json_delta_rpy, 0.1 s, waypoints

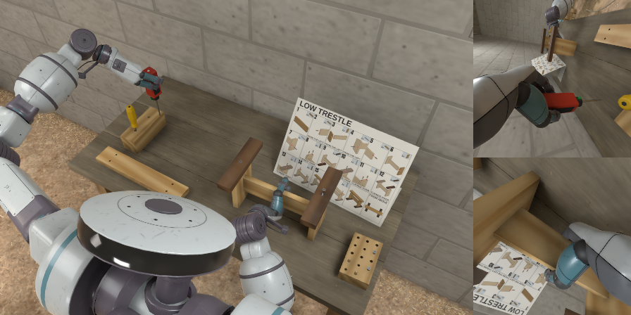R 676 20 99, 98 8 17, 17 2 -99, 24, tips 21 29 150, 30 81 151, 6 66 151. L 723 579 306, 70 -12 -71, 17 98 0, 35, tips 22 -30 153, 32 -85 154, 7 -86 154. Base. Camera -73 -300 1222, 53 36 -77, 51 -86 -4

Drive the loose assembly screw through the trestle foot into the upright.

{"right": {"position": {"x": -0.8, "y": 0.0, "z": 0.6}, "rotation": {"roll": -1.1, "pitch": 0.1, "yaw": 0.1}, "grip": 0.07, "thumb": {"thumb_x": 4.0, "thumb_y": 43.0, "thumb_z": -14.0}, "index": {"index_x": -0.4, "index_y": -16.5, "index_z": -3.8}, "middle": {"middle_x": 0.0, "middle_y": -7.0, "middle_z": -2.0}}, "left": {"position": {"x": -7.1, "y": -50.5, "z": 15.0}, "rotation": {"roll": -0.9, "pitch": -0.4, "yaw": 0.3}, "grip": 0.17, "thumb": {"thumb_x": 5.6, "thumb_y": -49.8, "thumb_z": -22.2}, "index": {"index_x": -2.1, "index_y": 32.7, "index_z": -13.0}, "middle": {"middle_x": -0.1, "middle_y": 18.1, "middle_z": -7.0}}, "base": {"forward": -0.1, "left": 0.4, "turn_left": 0.0}}
